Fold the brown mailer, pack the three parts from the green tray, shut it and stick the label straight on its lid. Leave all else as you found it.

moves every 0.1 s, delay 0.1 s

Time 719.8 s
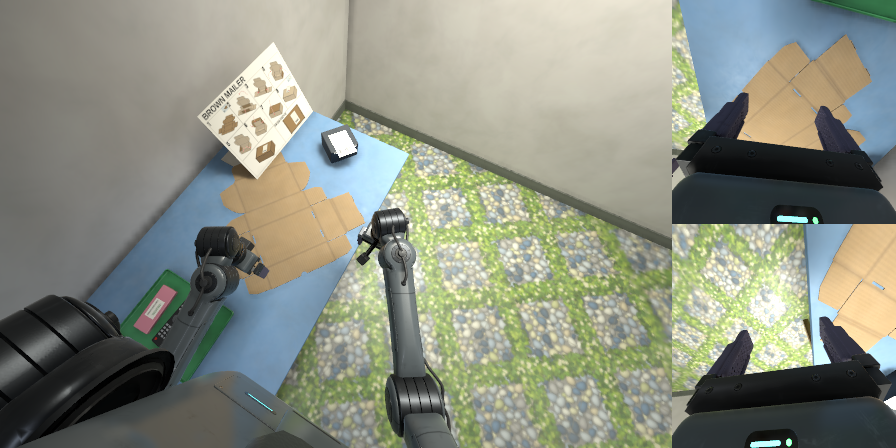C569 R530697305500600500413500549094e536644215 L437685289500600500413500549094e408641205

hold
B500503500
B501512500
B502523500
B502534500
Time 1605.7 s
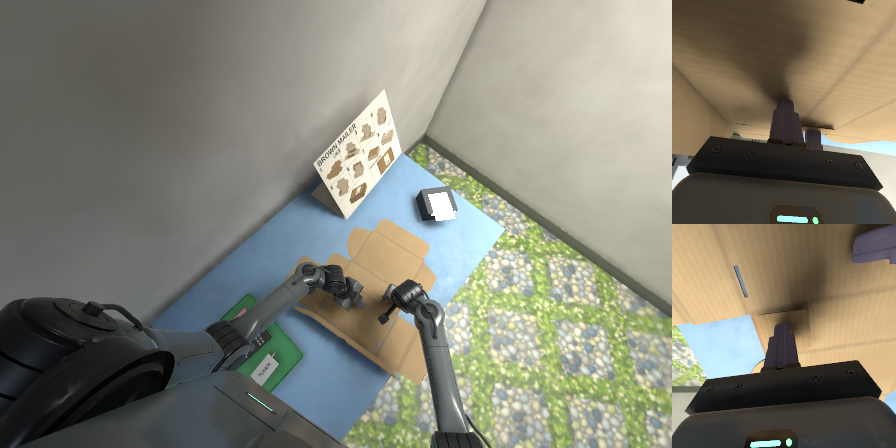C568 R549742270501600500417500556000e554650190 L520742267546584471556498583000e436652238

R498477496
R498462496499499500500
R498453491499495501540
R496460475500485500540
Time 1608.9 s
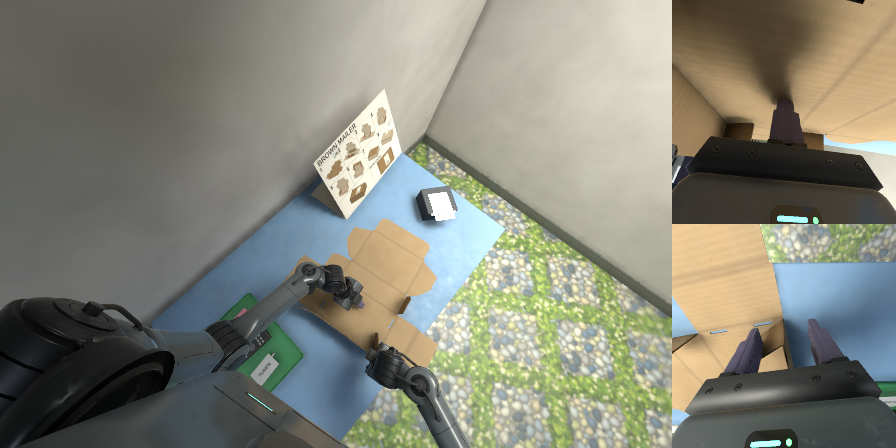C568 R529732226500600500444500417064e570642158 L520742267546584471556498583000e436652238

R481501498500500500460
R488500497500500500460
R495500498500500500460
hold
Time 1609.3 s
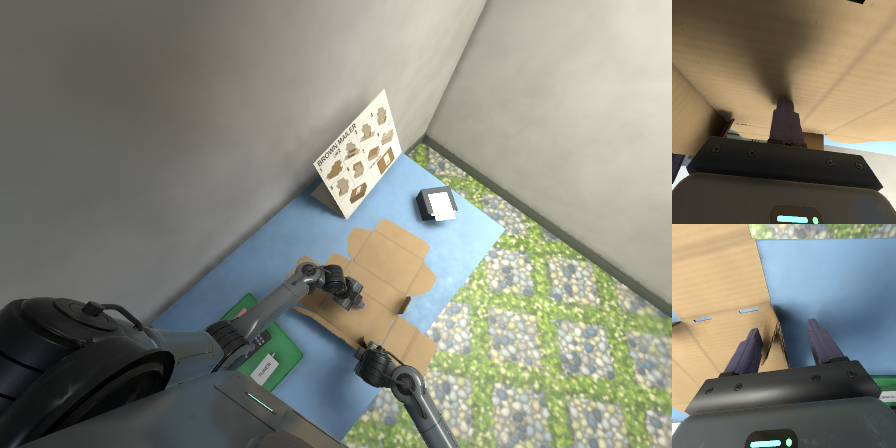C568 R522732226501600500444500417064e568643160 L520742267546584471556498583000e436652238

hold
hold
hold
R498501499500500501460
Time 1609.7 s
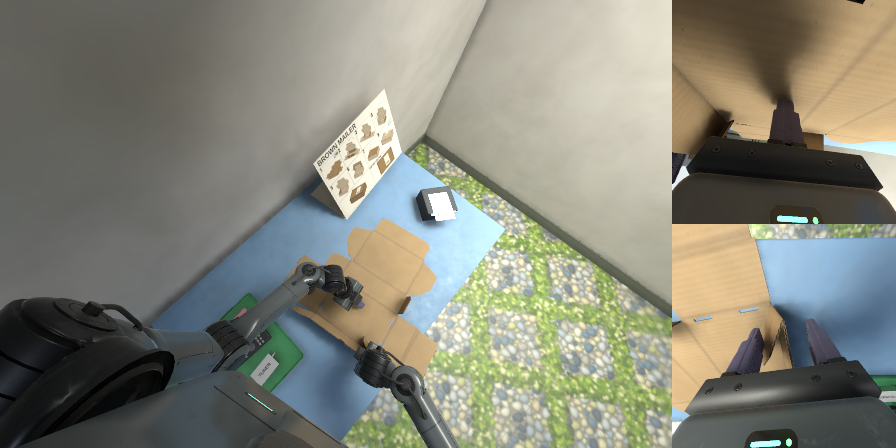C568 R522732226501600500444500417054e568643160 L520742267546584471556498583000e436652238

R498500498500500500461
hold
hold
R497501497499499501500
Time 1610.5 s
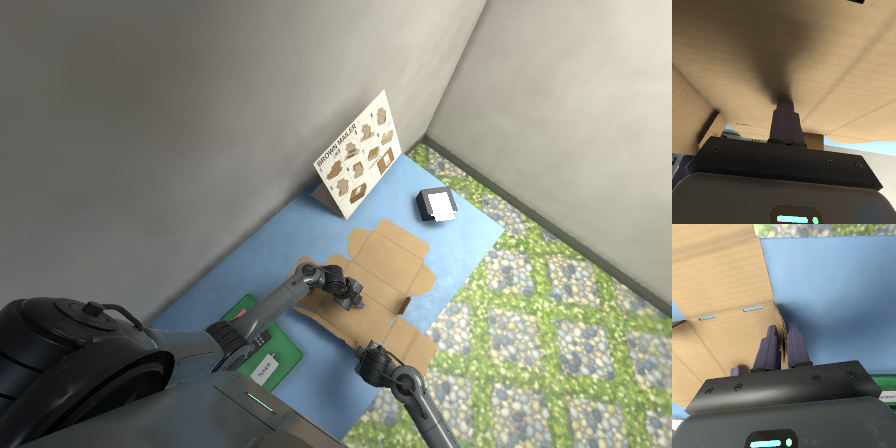C568 R523732227502600501443502418015e569643160 L520742267546584471556498583000e436652238

R500503500
R500503501
R500503500
hold
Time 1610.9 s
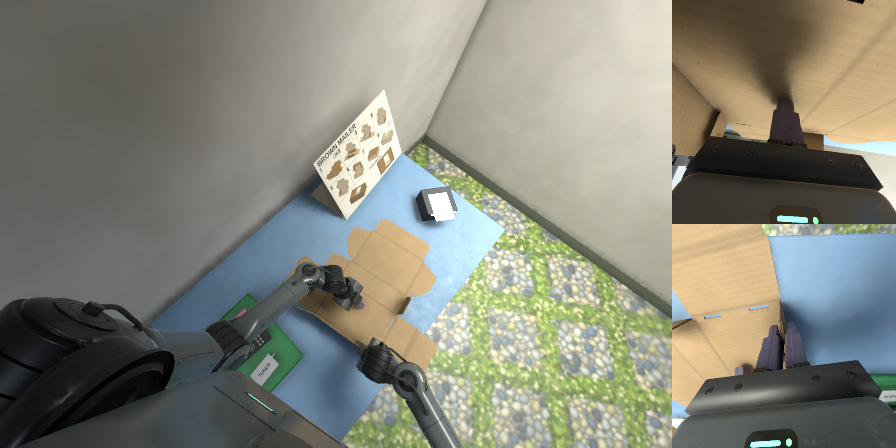C568 R524732229502600501443502418011e568644161 L520742267546584471556498583000e436652238

hold
hold
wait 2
R497502496499499501524
R497500496
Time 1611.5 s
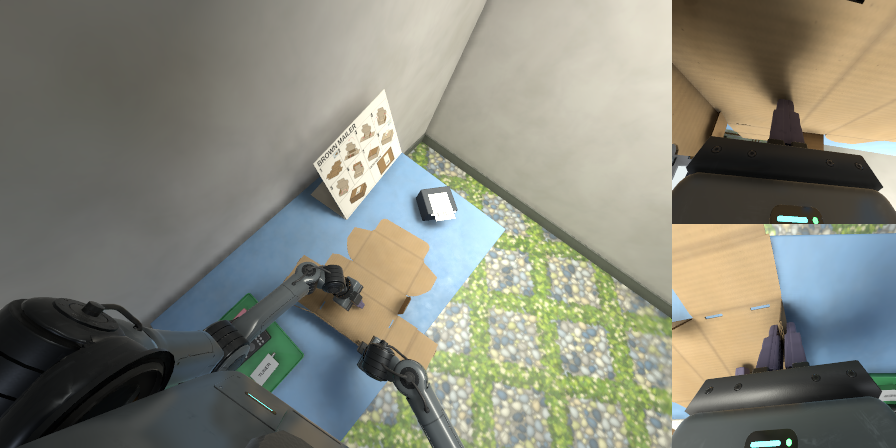C568 R525732230501600500443501418010e567644161 L520742267546584471556498583000e436652238

R496490495
R495479496500499502540
R495473506503500506540
R495473516507500512539 L493512497
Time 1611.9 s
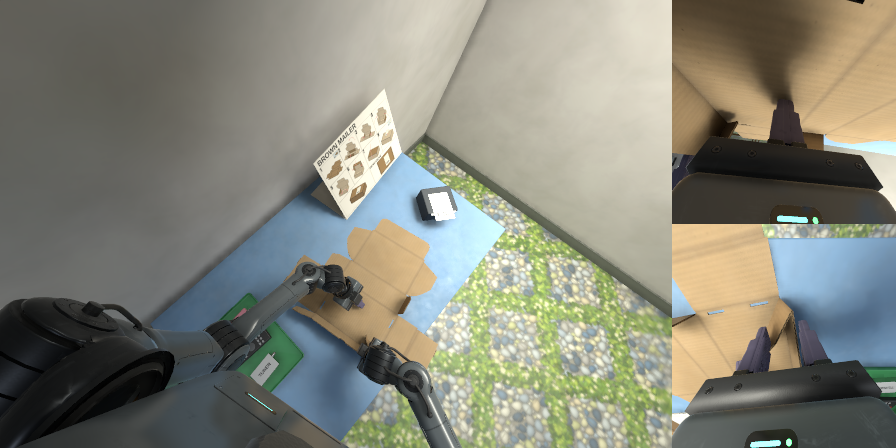C568 R524726229499600501444500417049e565644158 L520742267546584471556498583000e436652238

R495482525511500517500 L496507498500500502500
R495492532514500521500 L498500501500500501500
R495498537515500522500 L495493504e500500495
R494502538514500520500 L491484508500499501500
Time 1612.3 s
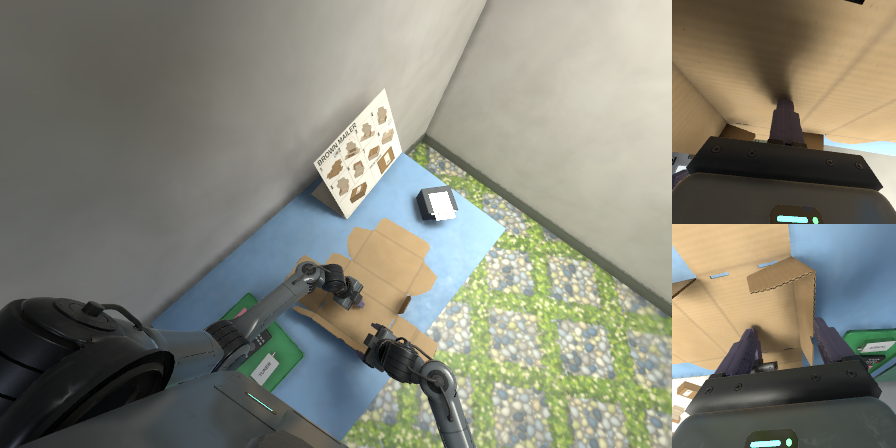C569 R522719241472594518444500417080e564643155 L520741267545584471556499583000e436652238

R493510535510500514500 L484476515500493503500
R492519531506500509500 L479474523499486506500
R491527525 L479482527498479509500
R492531520 L483491528498473511500
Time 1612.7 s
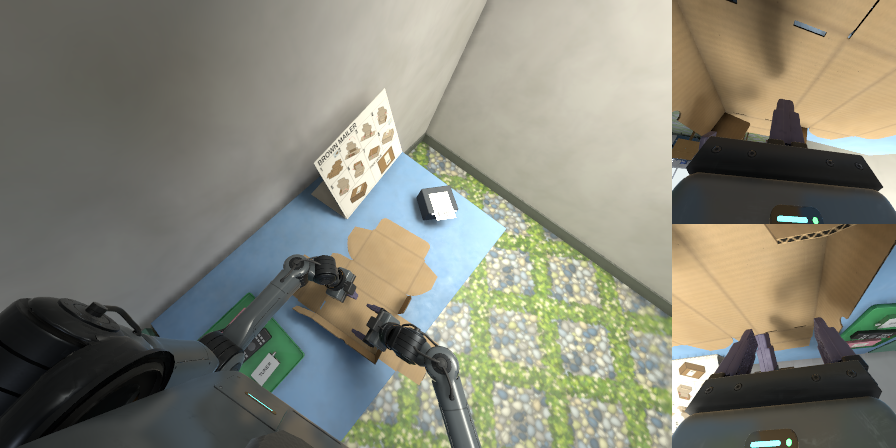C569 R518724256455584530444500417080e563645161 L513731275544587477543503590000e434652233

R493534514 L485497527498471512500
R493535508 L485499527498471513500
R495527503 L485498527498471513500
R499517501 L484498526498471512500
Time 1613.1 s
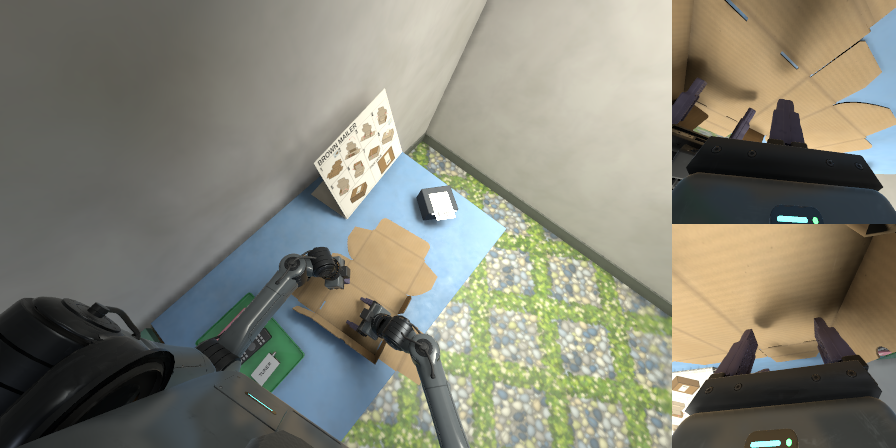C569 R515739261455584530444499417080e558649171 L506729287534594491499510600000e433651229

R501511498 L484498525498471512500
R501509497 L485498526498471513500
R501510495 L484498526498471513500
R501513494 L482499525498471512500
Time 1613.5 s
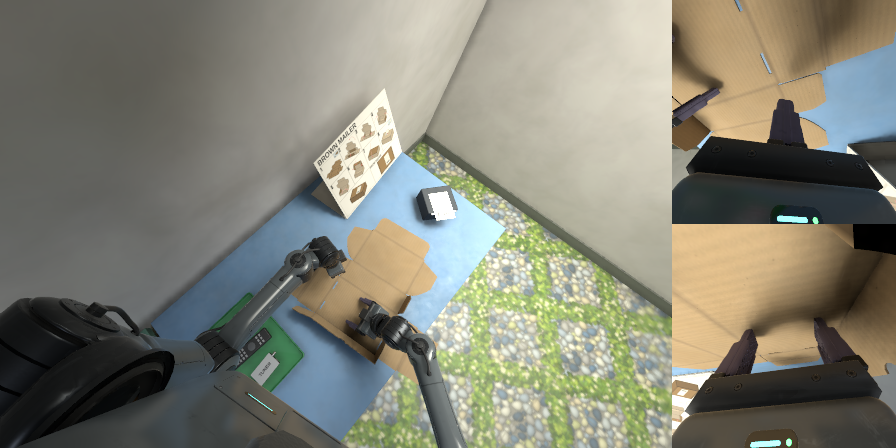C569 R515742261454584531444500417080e557649173 L499728299517598499454509588000e431652233

R502515493 L480505525498472512500
R502516492 L479513525498474511500
L482524519499484507500
L487533510500495503500
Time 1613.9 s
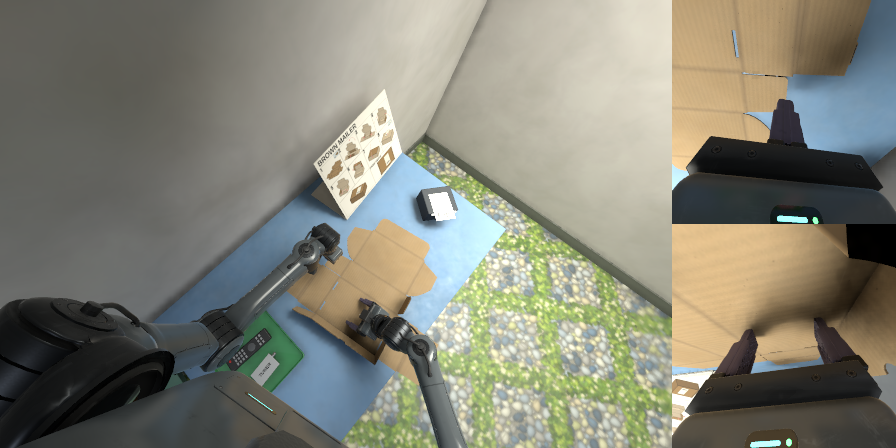C568 R515742261454583531444500417080e557649172 L491732310501600500422501563000e432652243

L493530502
L497520499
L500511499
L500506499
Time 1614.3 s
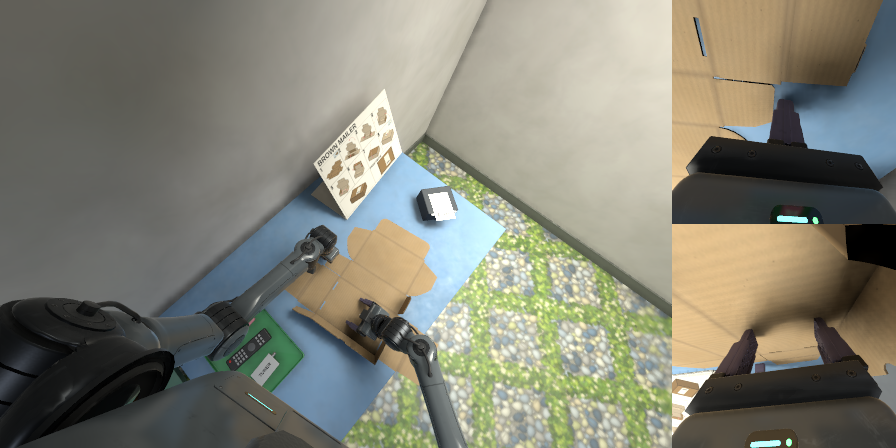C568 R515742261453583531444500417080e557649172 L488743312499600500421499562000e434652248

L500503498
hold
hold
R502517493 L498501499
L498500500500501500500
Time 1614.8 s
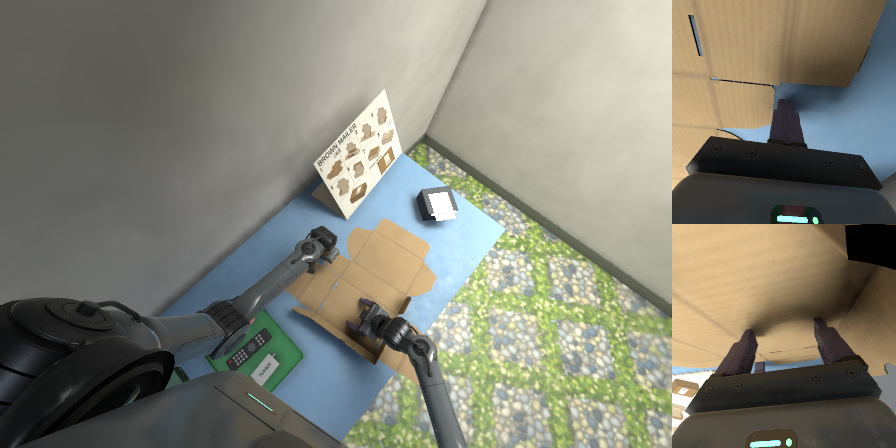C568 R515742261453583531444500417080e558649172 L488744312500600500421500562000e435652248

L499500499
R501517493 L502500497
L504500496
R500517494 L504500496
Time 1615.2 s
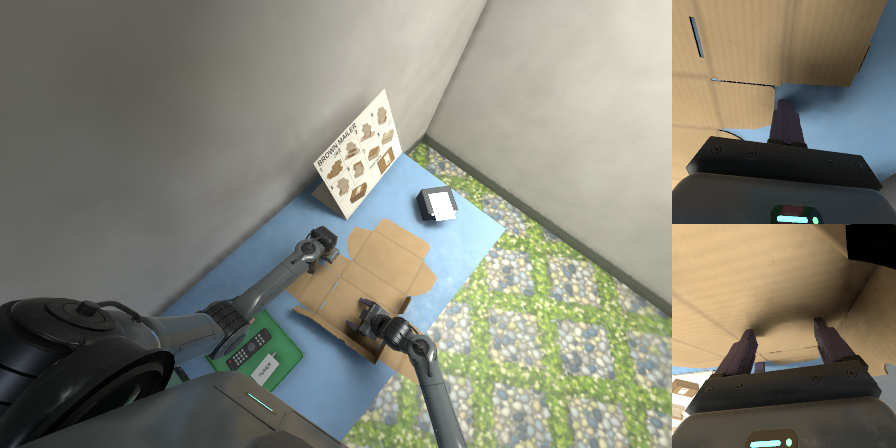C568 R515742261453583531444500417080e557649173 L489744311500600500422500562000e435652248

R499517494 L503500497
R498517495 L503500496
hold
hold
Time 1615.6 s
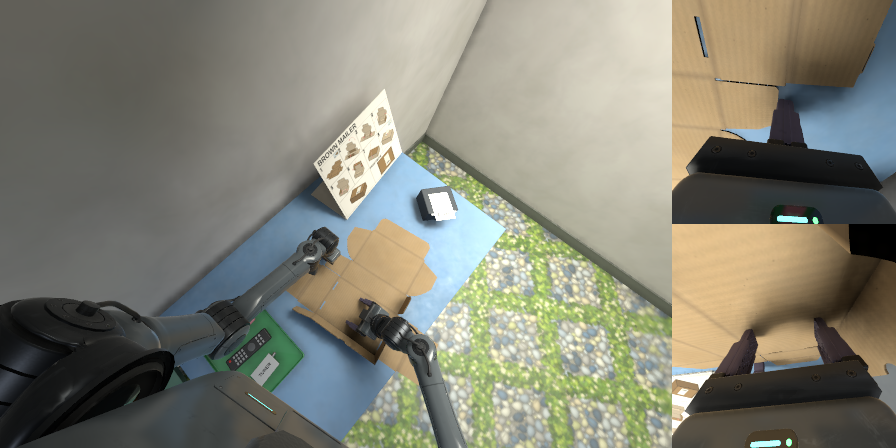C568 R515742261454583531444500417080e557649173 L489744311499600501421499562000e435652248

L503500497502501497500
L502499497505501495500
L502499497507501494500
L503498497507501493500
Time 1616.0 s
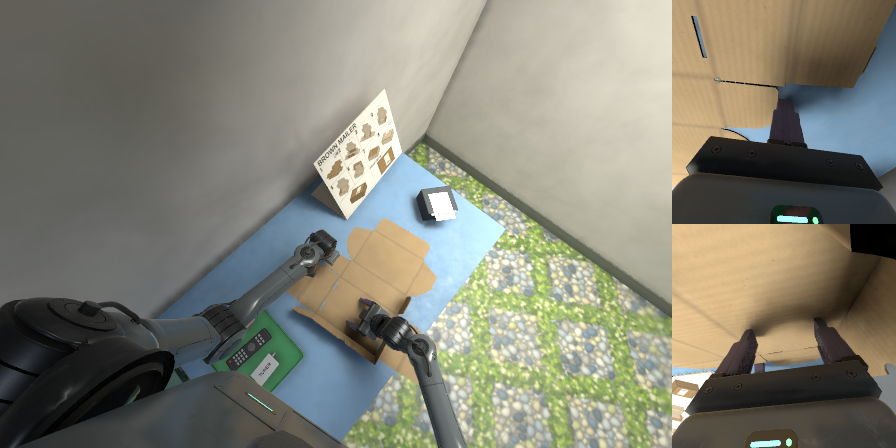C568 R515742261454583531444500417080e557649173 L489744311503600506421498562000e433652246

L503498497508501492500
L503498497509500491500
L503498496507494494500
L503498496503489497500
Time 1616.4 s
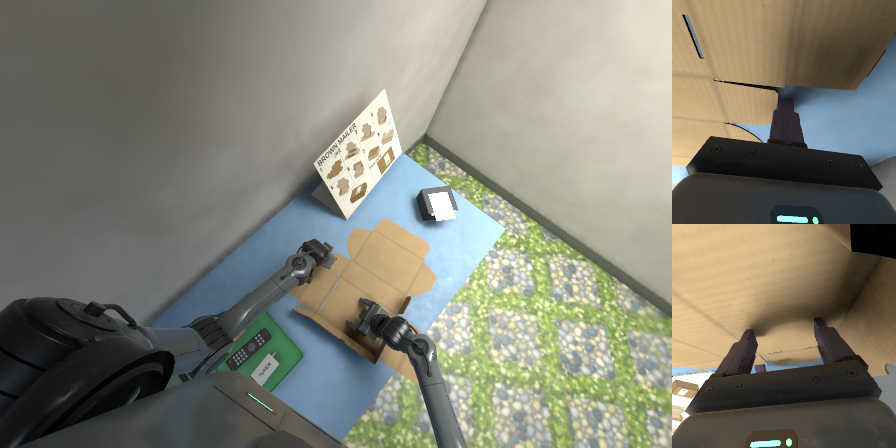C568 R515742261454583531444500417080e557649173 L489743311513597520420499560000e427652240

L503497496500493498500
L503494496
L503492496
L504491496e502499494
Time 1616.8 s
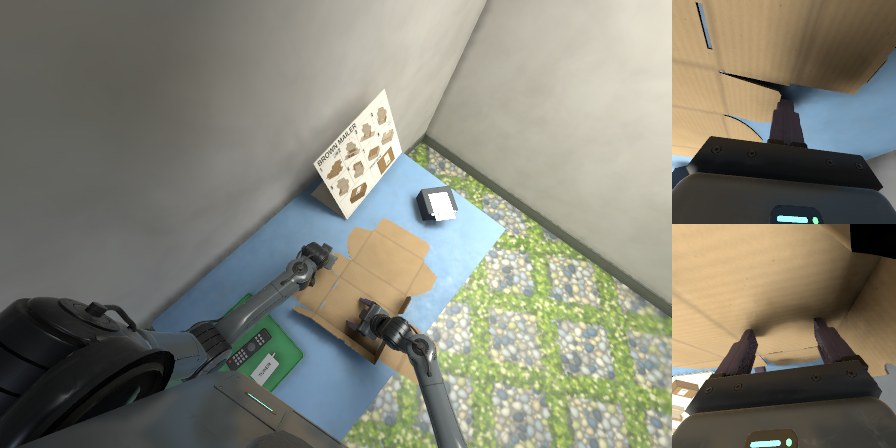C568 R515742261454583531444500417080e557649173 L489741311513597523415499553000e426652237

L505490495
L506488494
L506488494
L507489493
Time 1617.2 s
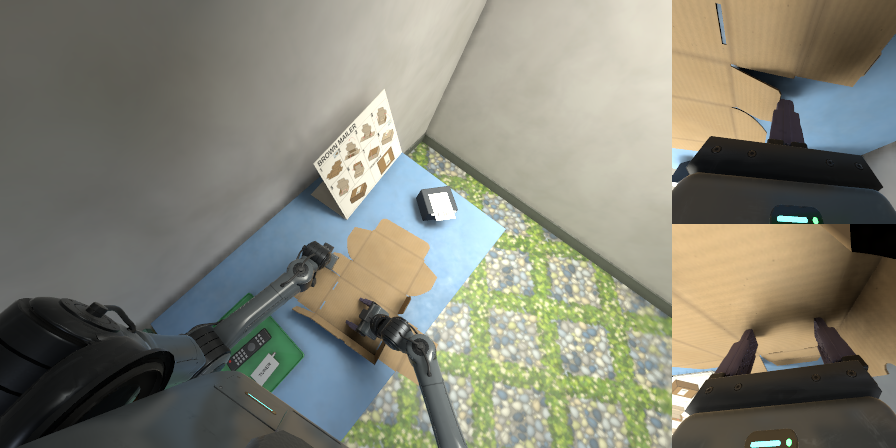C568 R515742261454583531444500417080e557649173 L491736310513597522415499553000e426652235

L508490492499500500500
L509492492497501501500
L511493490494503503500
L513493489492505504500
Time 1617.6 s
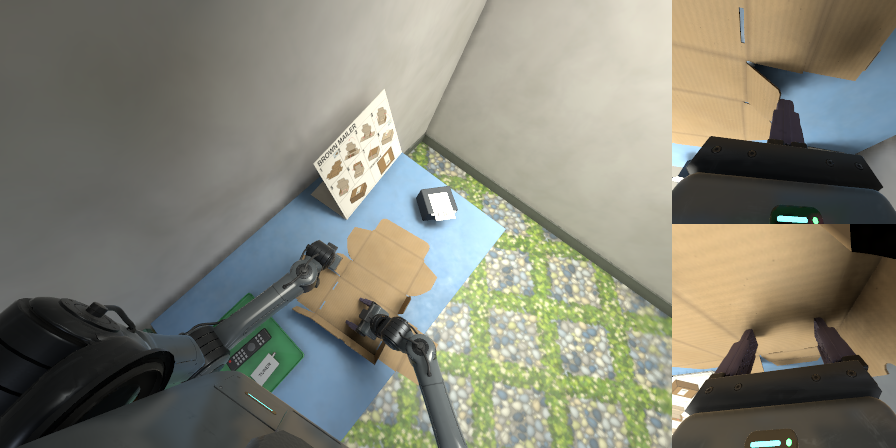C568 R515742261454583531444500417080e557649173 L494732308511597520416499554000e426652236

L515495488491503505500
R499517495 L515497488491501506500
R499517494 L516498488491500506500
L516499488492500505500
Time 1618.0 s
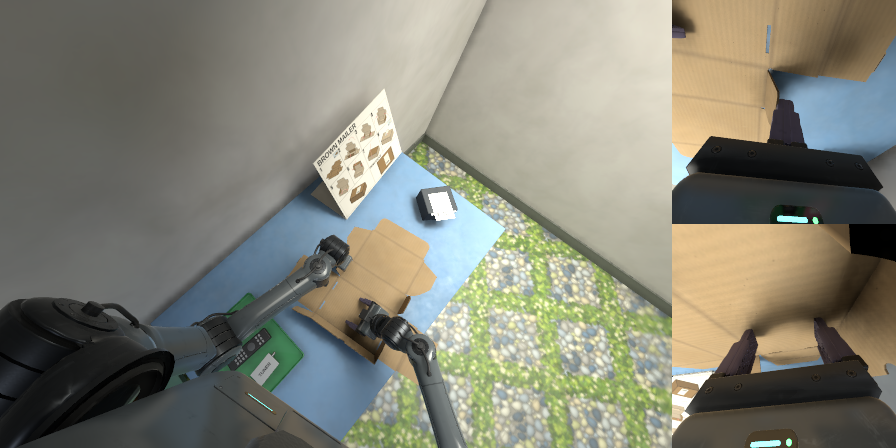C569 R515742261454583531444500417080e557649173 L501729303504600506418499557000e432652241

R500517494 L515502488495500503500
L514504489
L513507489
R500517493 L512509491
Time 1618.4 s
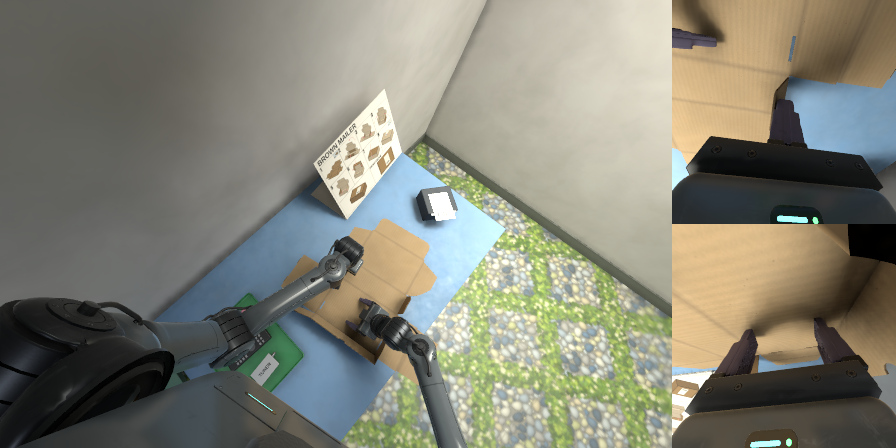C568 R515742261454583531444500417080e557649173 L508730298500600500418500557000e439652244

R501517493 L510511492
L509512492
L507513493
R502517493 L505514494
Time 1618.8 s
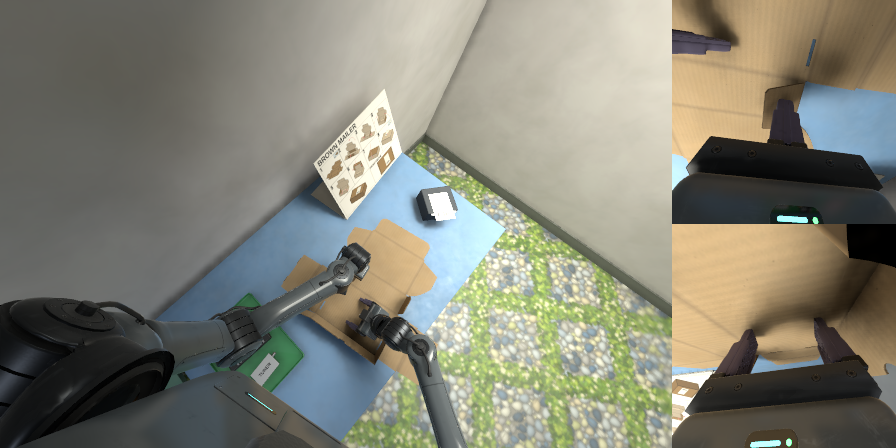C568 R515742261454583531444500417080e557649173 L513735295500600500418500557000e443651244

L504513496
L502512497
L501510498
L500508499
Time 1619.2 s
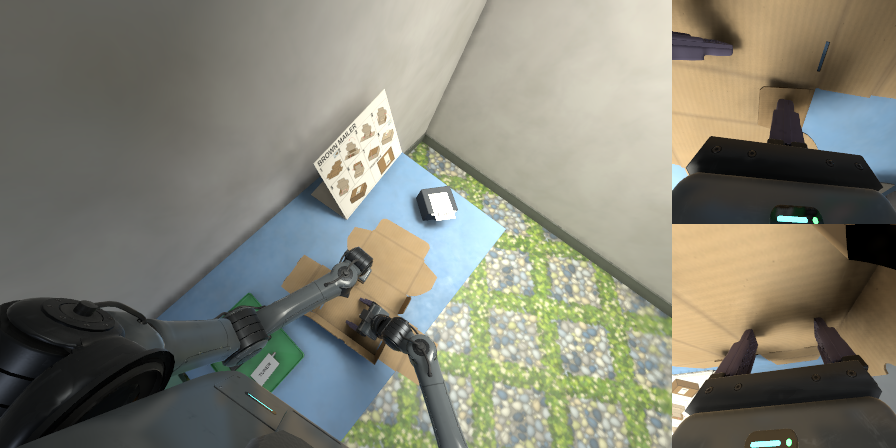C568 R515742261453583531444500417080e557649173 L514741293500600500418500557000e446650245

L499505499
L499502499
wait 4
L499501498
hold
hold
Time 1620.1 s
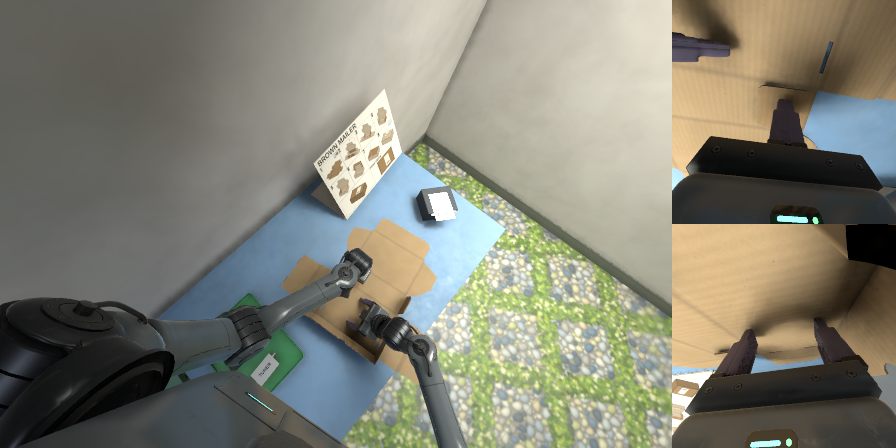C568 R515742261453583531444500417080e557649173 L514742293500600501418500557000e447650245

L498491498
L497479499
L495465500500501500500
L491456499500504501540
